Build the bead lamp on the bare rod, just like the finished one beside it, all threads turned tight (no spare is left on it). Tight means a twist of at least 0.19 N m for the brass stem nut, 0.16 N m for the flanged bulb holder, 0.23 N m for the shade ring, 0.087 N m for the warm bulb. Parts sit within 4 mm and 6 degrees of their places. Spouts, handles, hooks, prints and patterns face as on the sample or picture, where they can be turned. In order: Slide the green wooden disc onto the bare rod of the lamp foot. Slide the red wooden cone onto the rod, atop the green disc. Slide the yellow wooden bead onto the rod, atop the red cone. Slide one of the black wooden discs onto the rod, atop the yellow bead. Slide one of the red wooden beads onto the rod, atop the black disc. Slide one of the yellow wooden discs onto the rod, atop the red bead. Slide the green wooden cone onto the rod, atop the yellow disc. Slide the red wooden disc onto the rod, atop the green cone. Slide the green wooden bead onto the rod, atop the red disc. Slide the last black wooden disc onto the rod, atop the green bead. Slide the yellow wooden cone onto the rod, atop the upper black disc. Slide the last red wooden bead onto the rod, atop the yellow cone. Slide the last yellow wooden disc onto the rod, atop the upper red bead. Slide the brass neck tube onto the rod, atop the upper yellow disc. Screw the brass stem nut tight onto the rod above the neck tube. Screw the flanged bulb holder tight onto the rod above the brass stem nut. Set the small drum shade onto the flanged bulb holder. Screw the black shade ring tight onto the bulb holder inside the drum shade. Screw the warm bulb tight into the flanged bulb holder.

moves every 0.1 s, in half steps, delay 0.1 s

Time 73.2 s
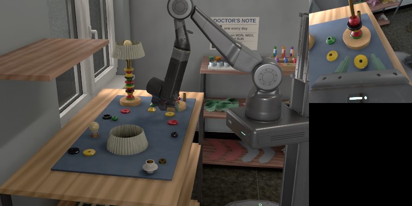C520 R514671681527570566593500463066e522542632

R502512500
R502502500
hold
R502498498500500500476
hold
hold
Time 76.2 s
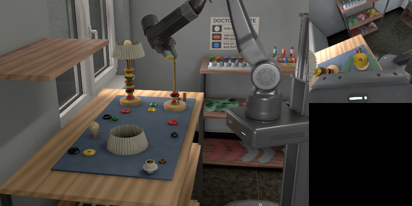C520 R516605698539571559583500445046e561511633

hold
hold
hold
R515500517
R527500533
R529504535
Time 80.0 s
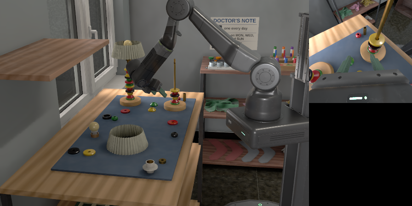C520 R499660710548571552574500433059e522548650

R479526539
R488514522
R494506509500498500500
hold
hold
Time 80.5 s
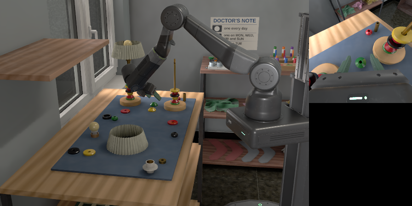C520 R496664716548571552575499433059e519554654

hold
hold
R500516500
R498534500
R500538498
R502528498
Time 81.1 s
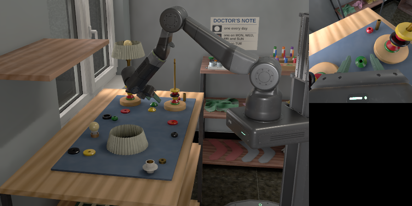C520 R495669716547571553575499433059e517559655

R502514498
R502502498
hold
R502500498500500502475
hold
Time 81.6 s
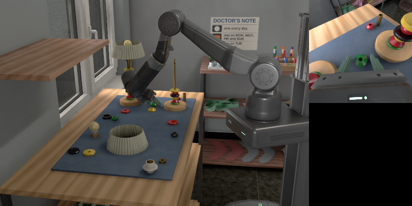C520 R495672716547570553575500433059e517560655

hold
hold
hold
R502500498500498500500
hold
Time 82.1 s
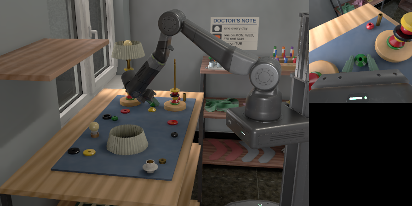C520 R495672716547571553575500433039e517560655

R502500498500500500493
R502500498500500500504
hold
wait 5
R505482493
R511460486498496500500
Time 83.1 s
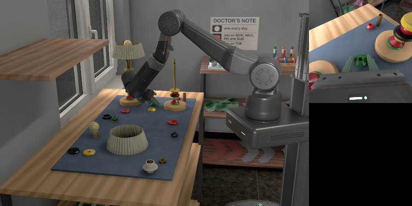C520 R495671715547570553575500434039e517559654

R516432476500494502500
R519412469500494500500
R522402463500494500500
R525404462500492500500
R526404464500492500500
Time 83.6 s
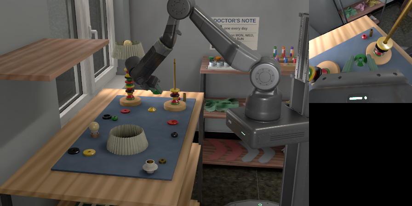C520 R500648707543571556579500439039e528538646

R528404464500492498500
R530404467500490498500
R532404469500490500500
R537404474500488500500
R540408478500486500500
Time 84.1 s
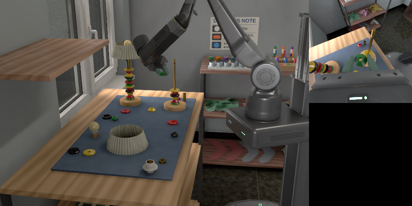C520 R510619698536571561586500449039e548518636

R542418489500486500500
R539432498500488500500
R530452503500492500500
R520472503500494498500
R510488502
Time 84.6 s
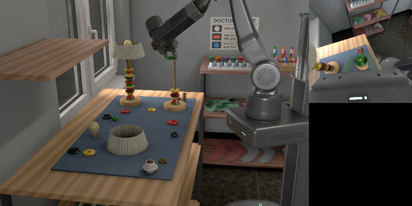C520 R517606698531571563590500457039e565508632

R504496501
hold
hold
hold
R511500516
R519502534
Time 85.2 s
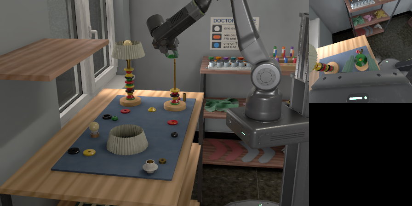C520 R518606699531571564590499457039e566508633

R518504536
R516506527
R510510514
R504512503
R500518498
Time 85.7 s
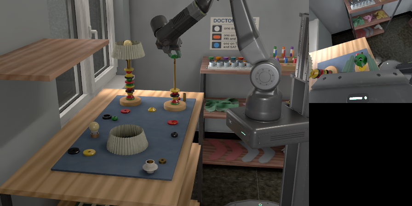C520 R521609706531571564590499457039e565509636

R500528498
R502556498
R502582498
R500600498
R502606498500500502500
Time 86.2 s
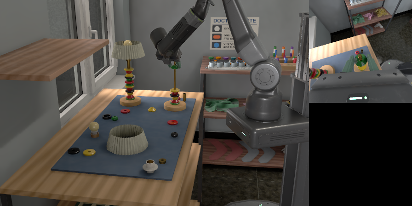C520 R521626706531571564590499457039e554515640

R502602498
R502590498
R502562498
R502534498500500500512
R502512498
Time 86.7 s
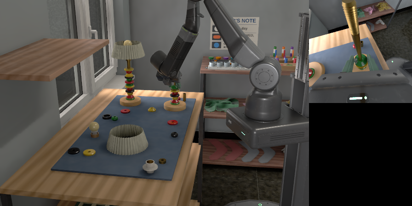C520 R521648706531571564590499457041e541526646

hold
hold
hold
hold
R495492483
R488490465500500500514
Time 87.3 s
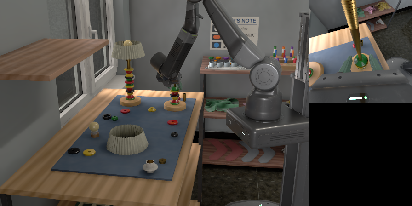C520 R520647703531571564590500457051e540526645

R486494451500496500500
R486502441500492500500
R490516427500490500500
R494530414500488500500
R497538410500488500500
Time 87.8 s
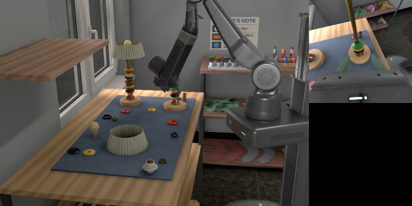C520 R517650687526571566593500464065e537526633

R499540411500490502500
R499538411500490502500
R499538413498490500500
R499534421498490500500
R501528435500492500500
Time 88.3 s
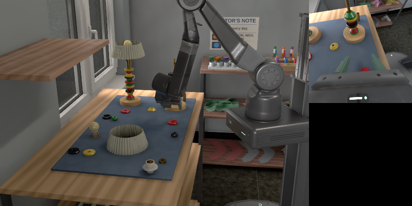C520 R516661663519571568596500474065e530533616

R499520455500494500500
R500512474
R502504488
hold
hold
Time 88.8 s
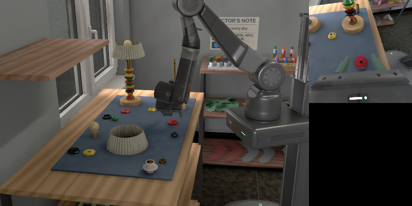C520 R516664656517570569597500476065e528535610

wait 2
R500518500
R500536500
R500536500
R502526500
R502514500
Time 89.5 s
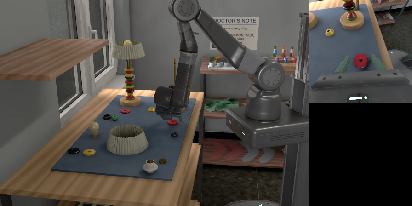C520 R516671656517570569597500476065e523541610

hold
hold
R502498500500498500476
hold
hold
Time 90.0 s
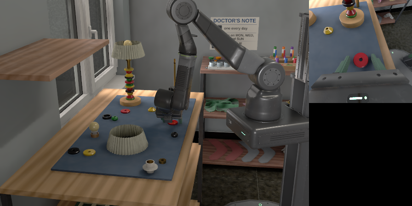C520 R516672656517570569597500477065e523542610

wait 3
R502500500500500500494
hold
hold
R501480508
R499458520
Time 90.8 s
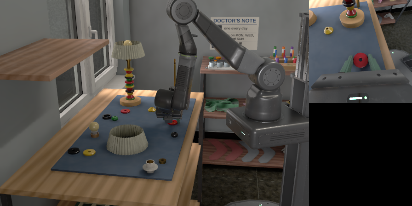C520 R515669657517570569597500477046e524540610

R498432534500498502500
R497412544500494502500
R500402551500492500500
R501402553500490498500
R503404553502488500500
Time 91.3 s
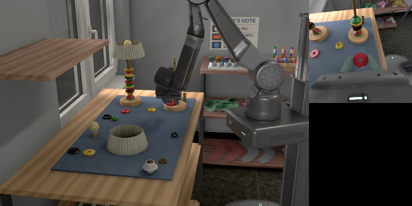C520 R515647669512571569599500483046e542522621

R505404556502486500500
R509406556502484500500
R513408557502482500500
R516408560500480500500
R518412560500480500500
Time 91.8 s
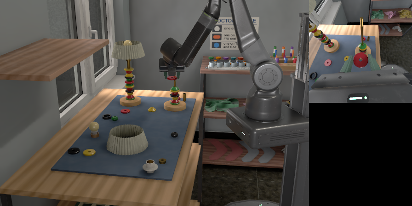C520 R517622685501571570600500499046e568507628

R519420556502482500500
R518432548502486500500
R514452535502490500500
R509470520502494500500
R503486509
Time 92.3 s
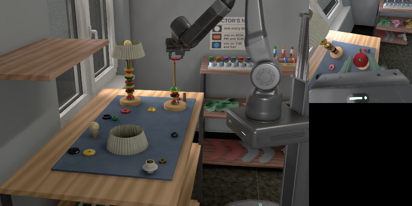C520 R521606696492571570599500511046e586502628

hold
hold
hold
hold
R499500520
R497502540
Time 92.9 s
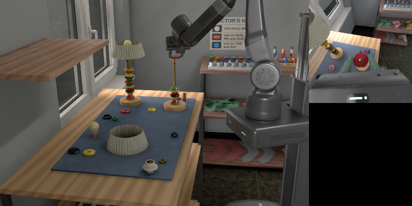C520 R521605697492571570599500511046e585502629

R497506542
R497506532
R497510516
R499514504
R502516498
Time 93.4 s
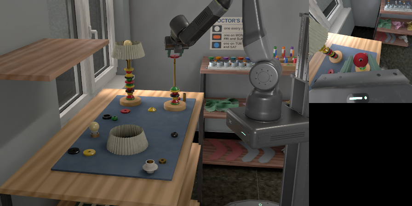C520 R520608706492571570599500511046e581503633

R502524498
R500548498
R500572498
R502592498
R502600498
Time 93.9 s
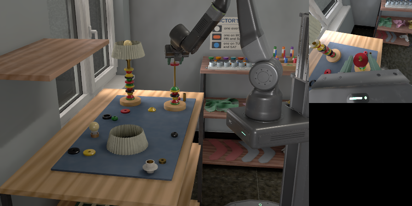C520 R520621706492570571599500511046e569508641

R500596498
R500582498
R502556498
R502530498498500502513
R502510498
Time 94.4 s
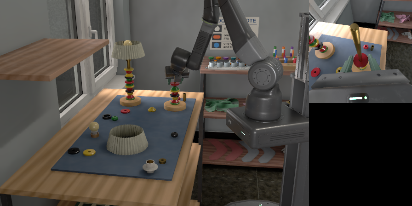C520 R520643706492571570599500511046e556518652

R500502498
hold
hold
R502498498
hold
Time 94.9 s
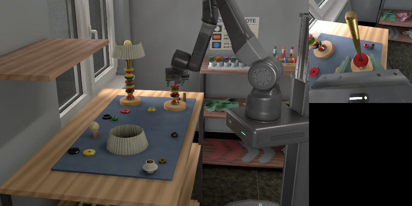C520 R520644706492571570599500511059e555518652

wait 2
R503492482
R504488464502498500491
R495486448502496500500
R477488443500492500500
R449494441500488500500
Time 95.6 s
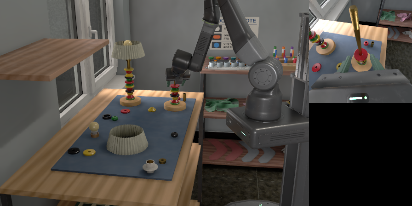C520 R519642697490571570599500513050e555516645

R427502441500484500500
R414510445500482500500
R409516452500480500500
R406522458500478500500
R407526464498478500500
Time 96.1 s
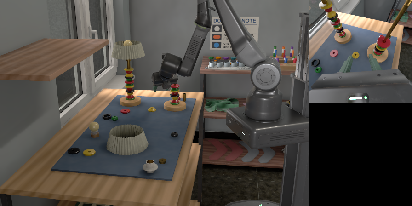C520 R497644683479570568596500529050e544521636

R406530470500478500500
R405532474500476502500
R407536476500476502500
R408538480500476500500
R406538480500474500500
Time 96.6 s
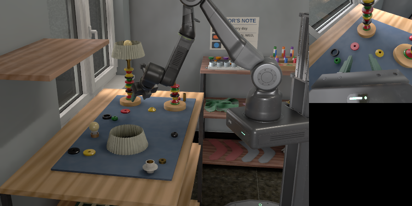C520 R468655675464571561586499551050e530533635

R408538480500474502500
R420534482500478502500
R432528482500482502500
R452516486500486502500
R473508491500492500500
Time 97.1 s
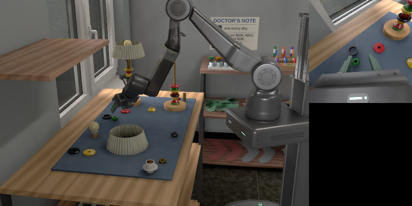C520 R448663670454571554576500566050e521544636

R489502496
hold
hold
hold
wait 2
R509516495
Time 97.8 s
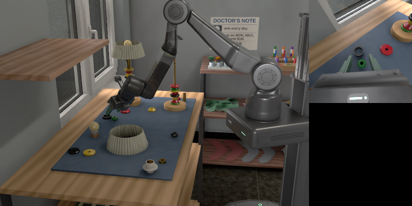C520 R445664670453571553574500567050e520545636

R513532492
R511534494
R504526499
R502514500
hold
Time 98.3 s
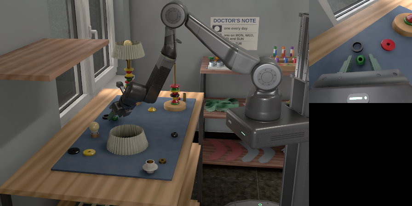C520 R447672669453571553574500567050e517550637

hold
R502498498500498500476
hold
hold
hold
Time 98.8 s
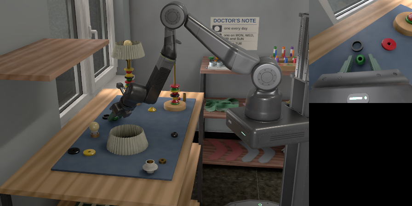C520 R447672669452571552574500568030e517550637

hold
hold
R502496498500500502494
hold
R502498500
hold
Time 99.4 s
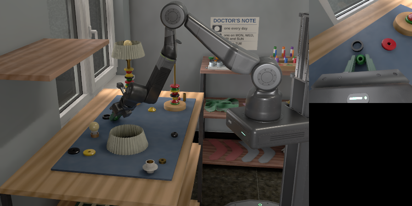C520 R447672669452571552574500568030e518550638

hold
R513482504500506500500
R527462509500510500500
R548438514500512500500
R563422521500514500500
R573416523500516498500
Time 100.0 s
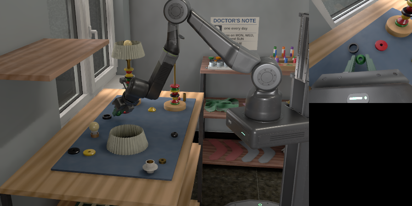C520 R456660672456571556579501561030e526539637

R575418523500516498500
R577420523502516500500
R579422524502518500500
R579424524500518500500
R581424524500518498500
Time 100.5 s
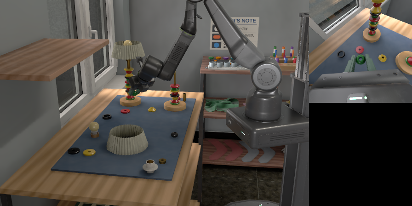C520 R477638679466571562588501548030e545520634

R585426527500518498500
R584428528500518500500
R586432533500520500500
R587434535500520498500
R587436537502518498500
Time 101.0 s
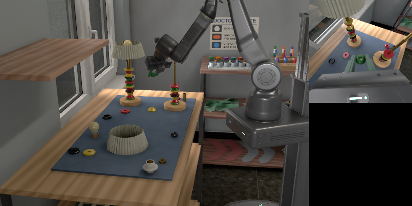C520 R498621686476571566594501534030e569507631

R585440539502518500500
R578448540500516500500
R569458538500514500500
R550470529502510498500
R530482517502506498500
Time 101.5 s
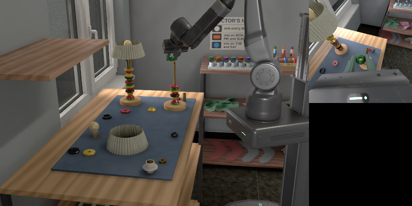C520 R520606697486571569598500520030e587502629

R513492506
hold
hold
hold
hold
R497500518
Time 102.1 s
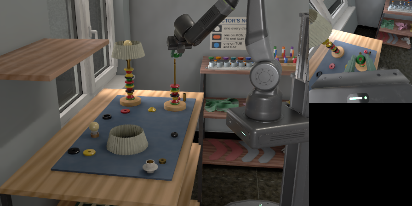C520 R522605698487571570598500518030e588501629

R494502534
R494506535
R496508526
R498510512
R500512502
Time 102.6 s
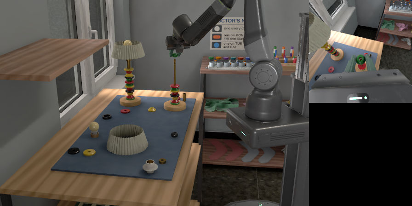C520 R520607706487571570598500518030e584502633

R502516498
R502522498
R500544498
R500568498
R500586500
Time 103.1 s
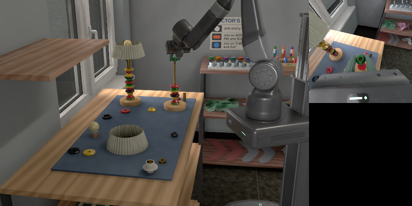C520 R520615706487570570598500518030e576505638

R500596500
R500592498
R500578498
R502552498
R502528498500500502513
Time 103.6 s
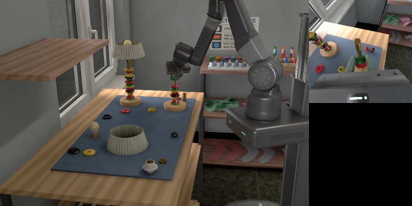C520 R520639706487571570598499518030e560515651

R502510498
hold
R500498498
hold
hold
